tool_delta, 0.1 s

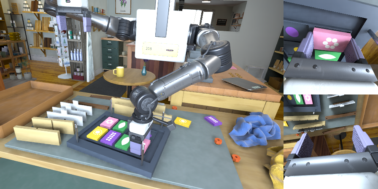R -258 27 694, 0 100 0, -98 0 21, 94. L 18 396 486, 0 100 0, -38 0 -93, 72. Base. Camera 454, 2 39 92, 100 -6 0

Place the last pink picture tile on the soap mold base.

L500500504500500500490 B500500500
